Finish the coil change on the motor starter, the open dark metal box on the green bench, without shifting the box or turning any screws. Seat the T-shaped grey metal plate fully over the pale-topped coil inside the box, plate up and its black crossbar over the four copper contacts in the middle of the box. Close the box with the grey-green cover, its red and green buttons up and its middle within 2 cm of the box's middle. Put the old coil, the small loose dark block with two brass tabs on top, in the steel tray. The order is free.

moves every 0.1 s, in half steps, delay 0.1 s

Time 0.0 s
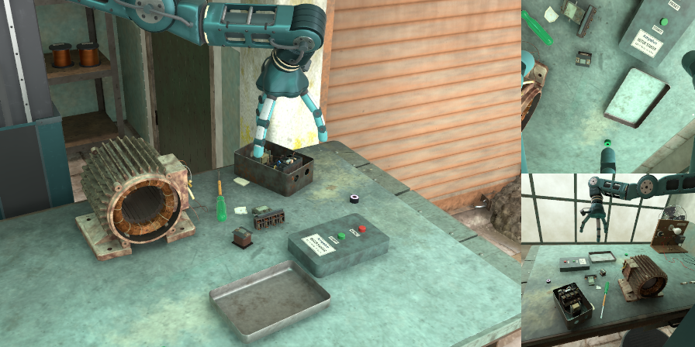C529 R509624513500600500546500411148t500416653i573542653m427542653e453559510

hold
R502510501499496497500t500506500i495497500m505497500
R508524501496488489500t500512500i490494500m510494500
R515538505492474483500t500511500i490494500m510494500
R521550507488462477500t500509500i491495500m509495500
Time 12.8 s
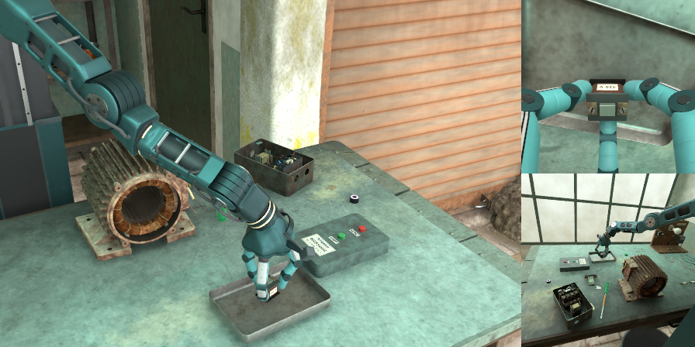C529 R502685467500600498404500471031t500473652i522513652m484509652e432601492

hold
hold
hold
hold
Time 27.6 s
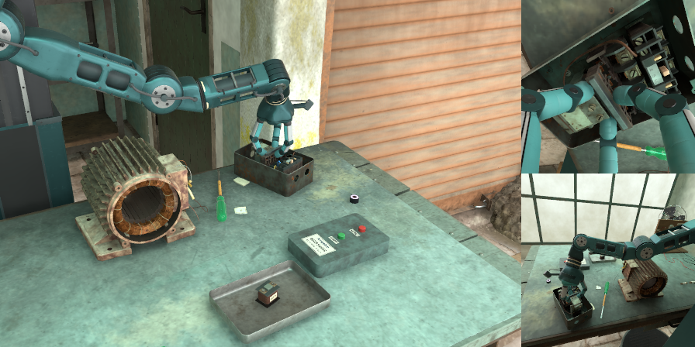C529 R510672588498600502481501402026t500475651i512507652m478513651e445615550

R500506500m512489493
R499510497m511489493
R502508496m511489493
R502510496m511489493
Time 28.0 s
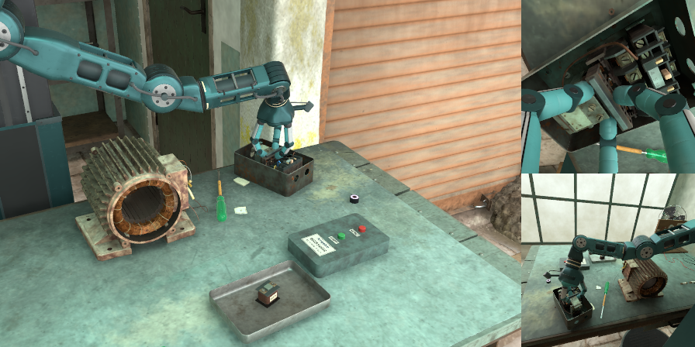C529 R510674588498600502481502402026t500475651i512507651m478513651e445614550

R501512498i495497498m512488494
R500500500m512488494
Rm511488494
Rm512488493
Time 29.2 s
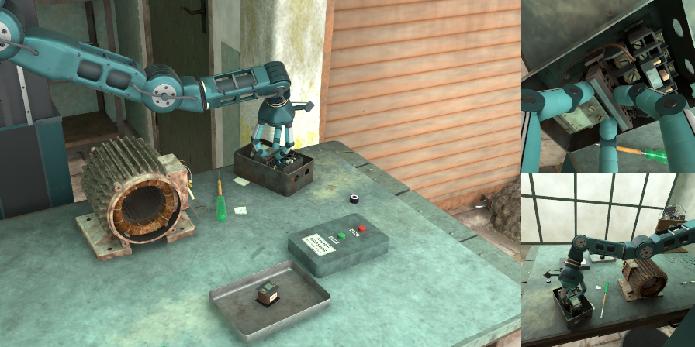C529 R510672588499600503480503402026t500475651i513507652m478513652e444616549

Rm512488493
Rm512488493
Rm511488493
R500500500m511488493
R498504499m511488493
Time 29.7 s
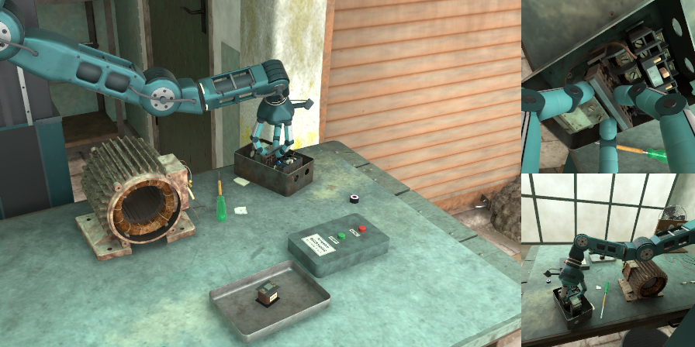C529 R510672589499600503480503402026t500475651i513507652m478513651e444616549

R498508499m511488493
R501510498m511488493
R502510496m511488493
R502508496m511488494
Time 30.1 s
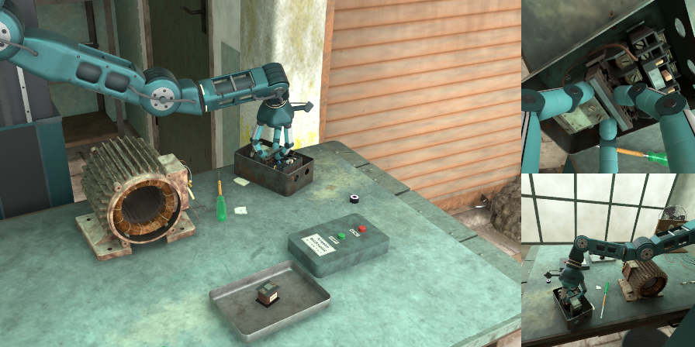C529 R510674588499600503480503402026t500475651i512507651m478513651e444616549

R501512498m511488494
R500500500m511488494
R500498500m511488494
Rm511488494
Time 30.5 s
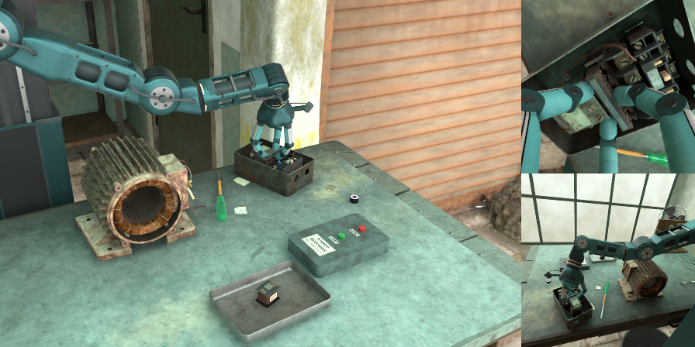C529 R510674588499600503480503402026t500475651i512507651m478513651e444616549

Rm511488494
Rm511488494
Rm511488494
Rt500509497i496497498m510490495
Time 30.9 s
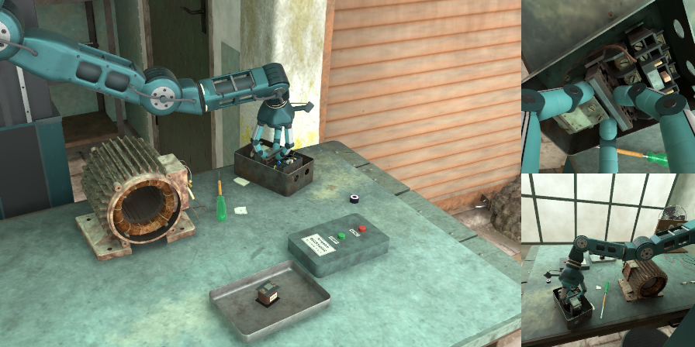C529 R510674588499600503480503402026t500475651i512507651m478513651e444616549

Rt500504499i498499499m504496498
Rt500499500i501500500m499500500
hold
Rt500499499i502501500m499501500
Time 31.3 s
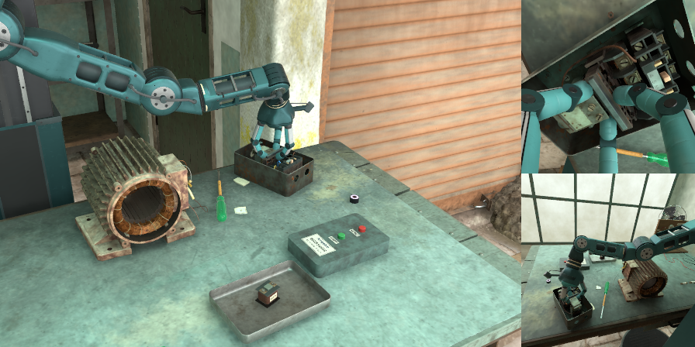C529 R510674588499600503480503402029t500473652i513507651m476514652e444616549

Rt500498499i503502500m498501499
Rt500496500i506503501m496502500
Rt500490501i516509501m491505501
Ri516509501m493504501
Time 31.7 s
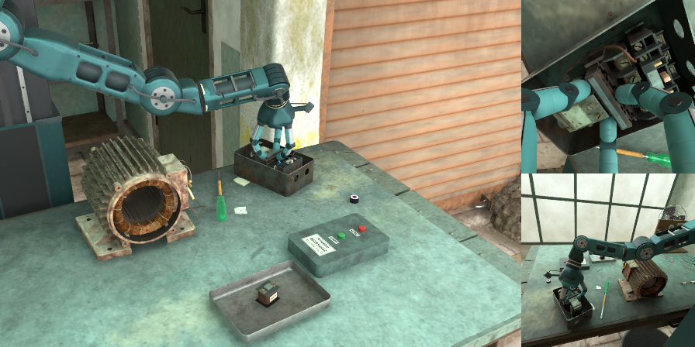C529 R510673588499600503480503402042t500466652i518510650m471517652e444616549

Rt500495501i518510502m496502501
Rt500501500i517510502m500500501
R502502496t500502500i516509502m501500500
R502500495t500501500i516509503
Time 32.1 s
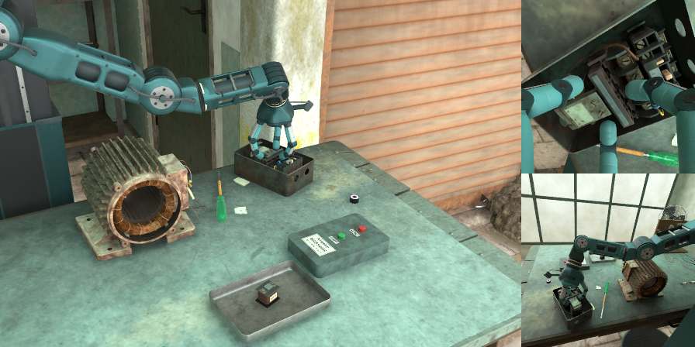C529 R510672589500600503480503402053t500465652i529517650m469518653e444616550

R502498495i515509503
R501498498i510506503
R501498498i507504502
hold
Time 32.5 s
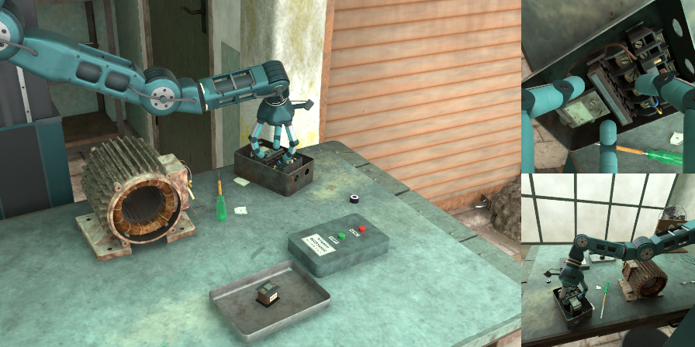C529 R510672589499600503480503402057t500465652i534520652m470518652e444616549

Ri505503502
Ri504502502
Rt500497500i506503501m497502500
R502484496500498500500t500491500i512507500m492504500
R502466495501496498500t500486500i518511499m488507500
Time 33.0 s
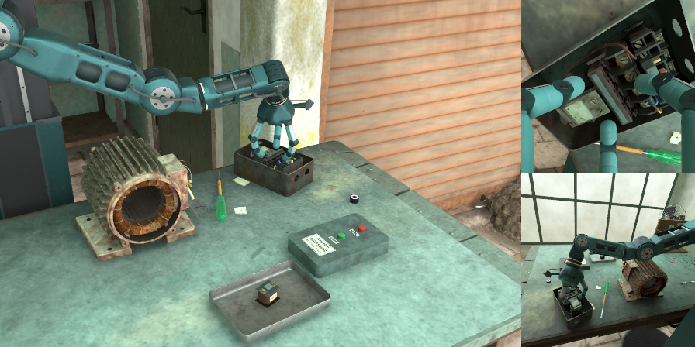C529 R510672588499600503480503402059t500463652i534520653m468518652e444616549

R508458482501482492500t500483500i518510498m485508500
R514460465502462486500t500483500i511507499m484509500
R519468454502450481500t500482500i509505500m484509500
R523480449499446478500t500482500i510506500m484509500
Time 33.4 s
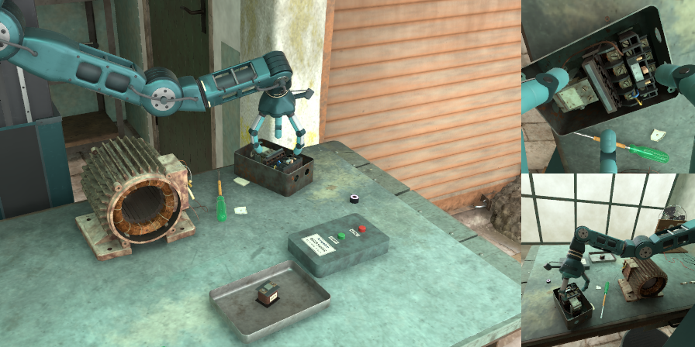C529 R514662582509599506505505400104t500440653i554531652m449529653e446615545

R523490449497444479500t500484500i513507500m484509500
R522492451495444478500t500483500i515508500m484509500
R522494453493446477500t500487500i512507500m488507500
R520496452491446476500
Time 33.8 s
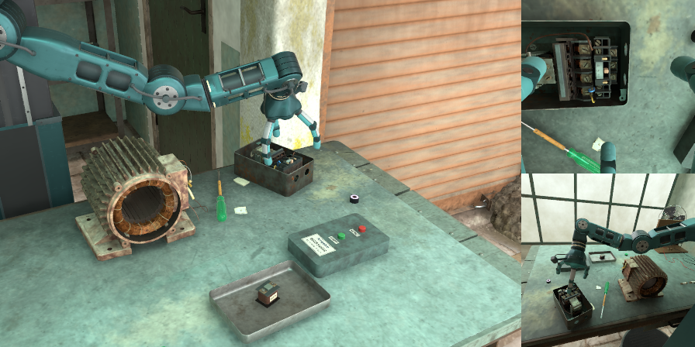C529 R519660571523597509546497411147t500419653i571541652m429541653e449611539

R522498453488446477500t500497500i502501500
R522500453487448476500t500499500
R521500454484448477500
R520502456479448477500
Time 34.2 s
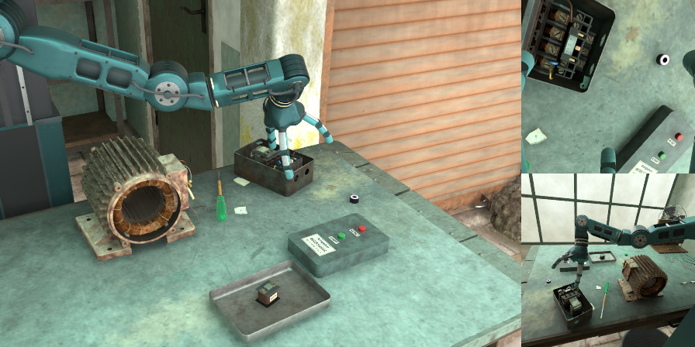C529 R524660561536593512575479438148t500415653i573542652m427542653e451607535

R517502457477448478500
R515504456476448480500
R517504457475448482500
R515504458474448484500
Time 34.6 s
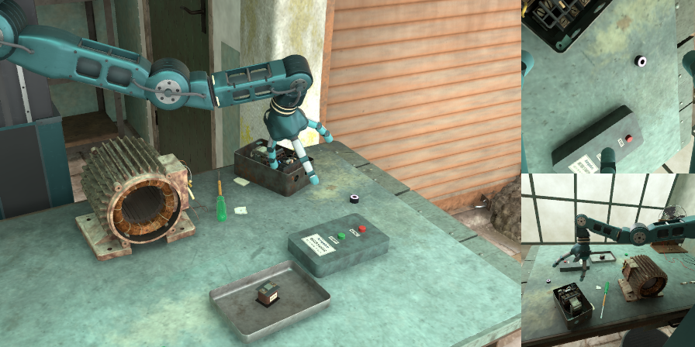C529 R528661552544589512587461471148t500415653i573542652m427542653e452605534

R513504457472448485500
R510506458470448489500
R507506459469448490500
R507506459468448492500
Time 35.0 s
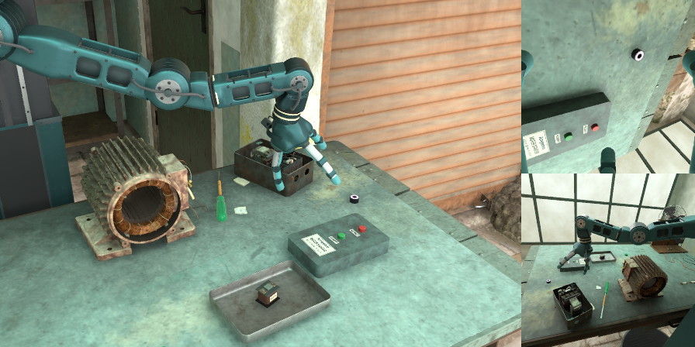C529 R531662542548587513584450522148t500415653i573542652m427542653e452606533

R507506461467448496500
R505506460466446498500
R504506462467446500500
R504508462469446501500
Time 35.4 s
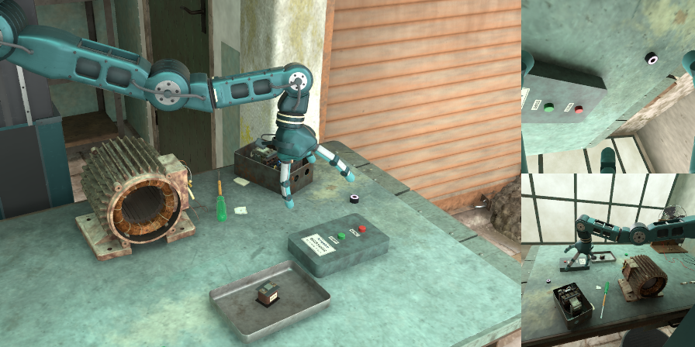C529 R532664533545589510565459564148t500415653i573542652m427542653e452607533

R503506464470446504500
R501508463471446506500
R503508464473444507500
R503508464473444507500
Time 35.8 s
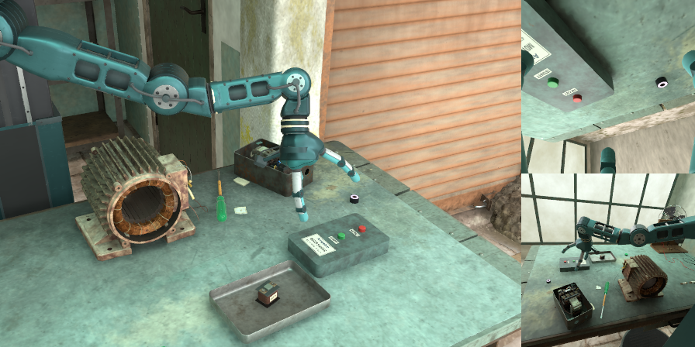C529 R533665525538592509537476590148t500415653i573542652m427542653e451609532

R502508466474444508500
R502510466476442509500
R502508466478442510500
R502510466479444512500
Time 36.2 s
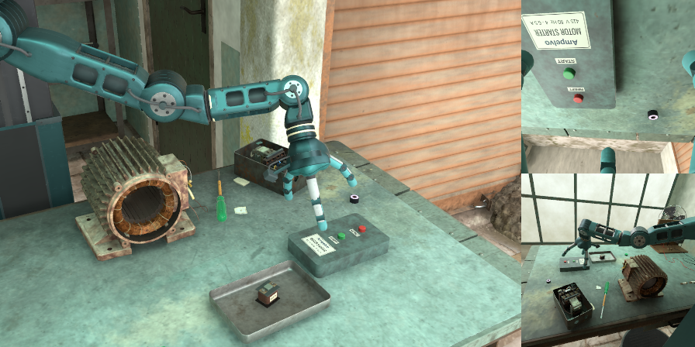C529 R533667518529596506495495600148t500415653i573542652m427542653e449612529

R502512468481444513500
R502510468483442512500
R502512468485442513500
R503512469486446511500
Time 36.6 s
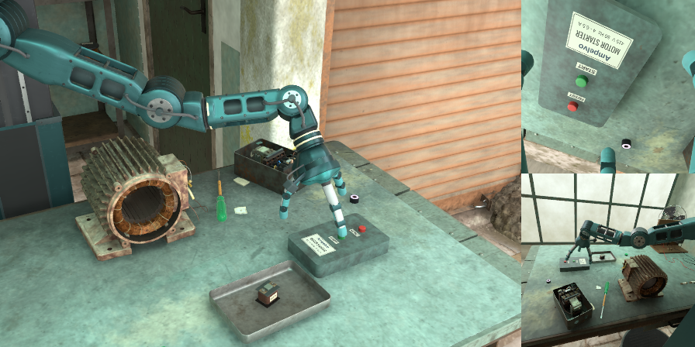C529 R533670510515599502448506585148t500415653i573542652m427542653e449613525

R503512475491454511500
R500512480494464508500
R500512485495474506500
R501514489498482505500
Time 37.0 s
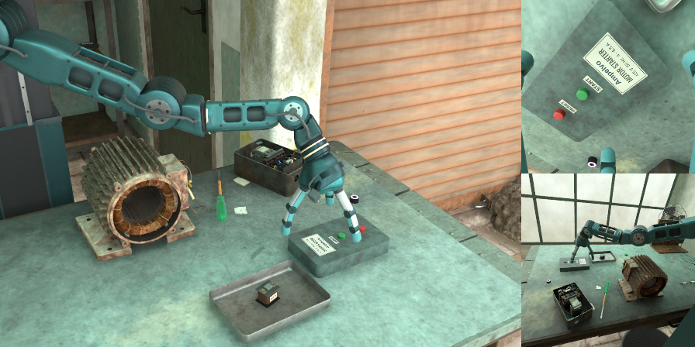C529 R533673505508600499425506566148t500415653i573542652m427542653e450611521

R501506494499490502500
hold
hold
hold
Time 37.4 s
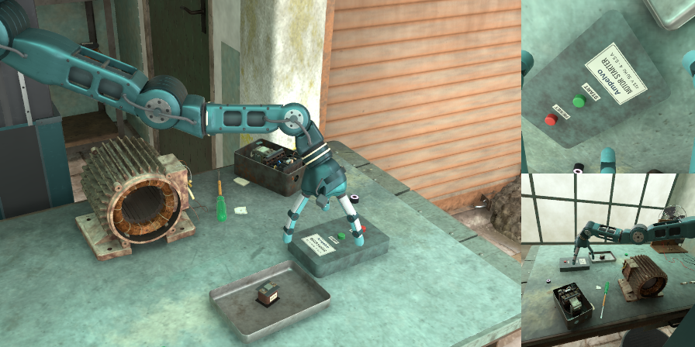C529 R533674504507600499422506563148t500415653i573542652m427542653e450611521

R500500500500500500500
R500508500e500508500
R500522500e500522500
R500538500e500534500
R500546500e500538500
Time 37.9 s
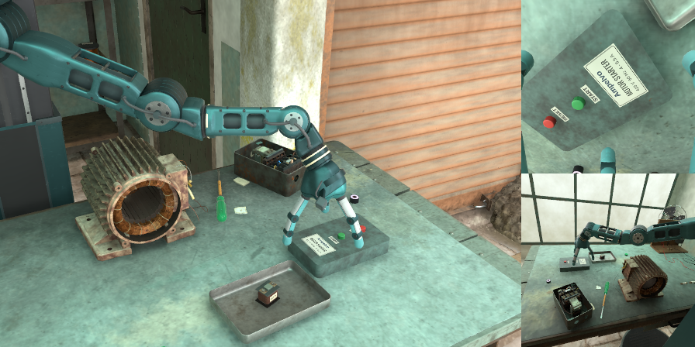C529 R533677504507600499422506563148t500415653i573542652m427542653e450615521

R500544500e500538500
R500534500e500540500
R500520500e500532500
hold
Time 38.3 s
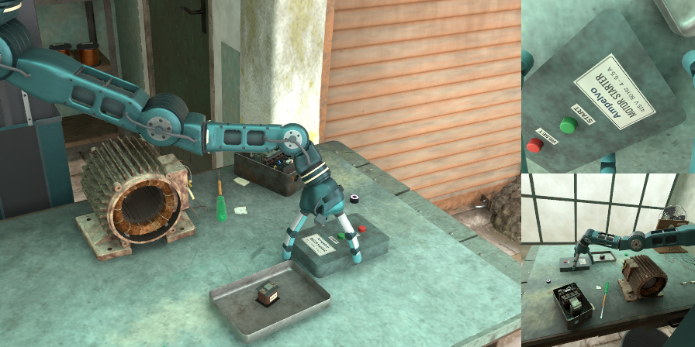C529 R533686504507600499422506563148t500415653i573542652m427542653e450623521

hold
hold
Rm500500499
Rt500501500
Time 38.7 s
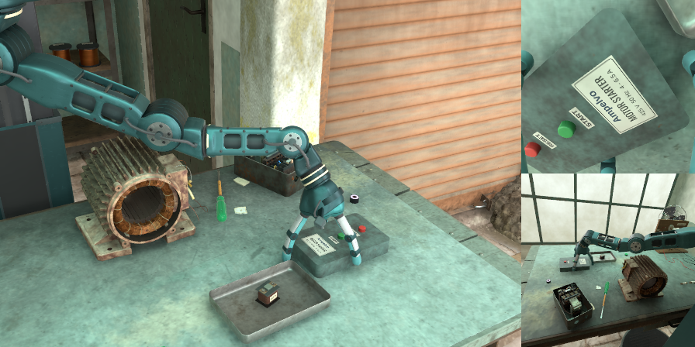C529 R533686504507600499422506563146t500420653i569540653m427542652e450623521

Rt500505500i496497500
hold
Rt500504500i496498500m500500501
Rt500503500i496498500
Rt500501500i496498500
Rt500498500i496498500
Ri496498500
Ri496498500
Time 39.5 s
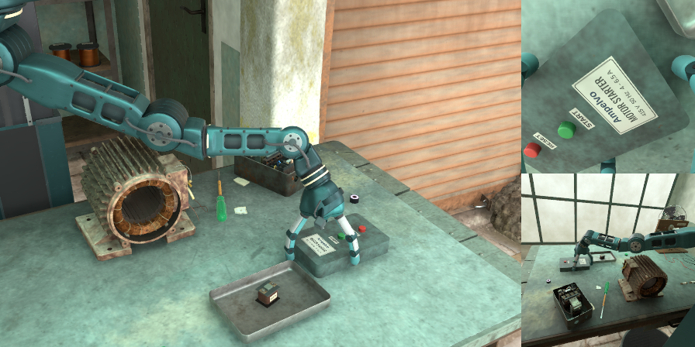C529 R533686504507600499422506563142t500419653i563536653m426542653e450623521

hold
Ri496498500
Ri496498500
hold
Ri496498500
Ri496498500
Ri496498500
Ri496498500
Rt500507501i494497500m507496502
Rt500514503i485492501m517490505
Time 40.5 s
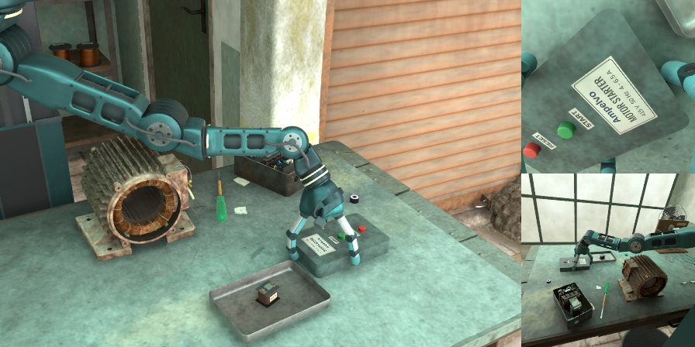C529 R533686504507600499422506563133t500421653i555532652m429541653e450623521

Rt500520503i477487499m526485506
Rt500519503i476486499
Rt500519503
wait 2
R502478501
R501454503501504498500
R502438510503520493500
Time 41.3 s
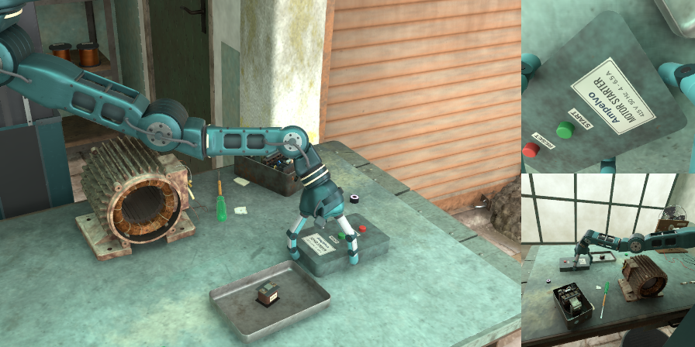C529 R533682504507600499423506564130t500421653i553530653m431540654e450624521

R502434519506536487500
R505444527507548484500
R506458529510552483500
R507468527512552483500
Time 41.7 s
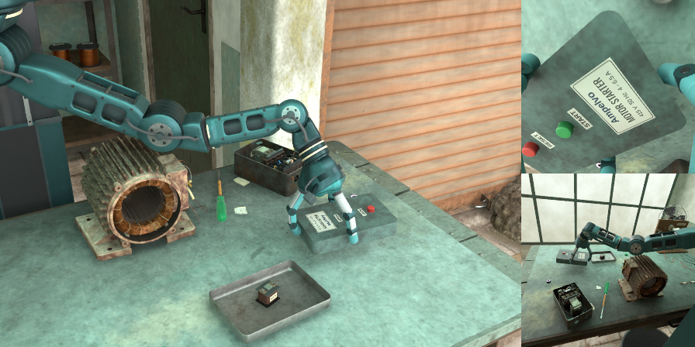C529 R535670509518598501449508586130t500421653i553530653m431540654e450624525

R507472527515552482500i479487498m522488504
R505478527516552483500
R505478528516550483500
R505480528518550484500i480487498
